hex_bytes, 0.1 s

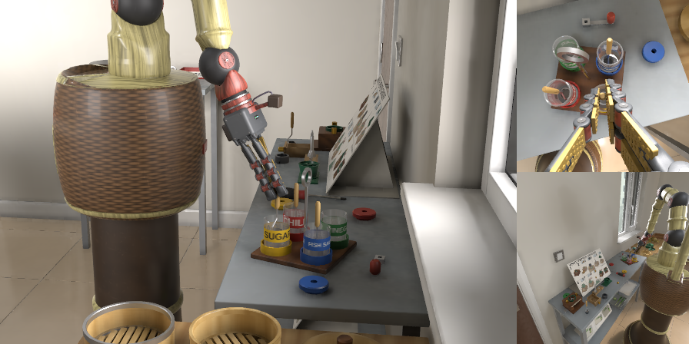R 40 455 1401, 42 89 -15, -33 0 -94, 8. Camera 603, 0 29 96, 100 -1 0

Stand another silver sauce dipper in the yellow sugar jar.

7D780184A800800800FF7
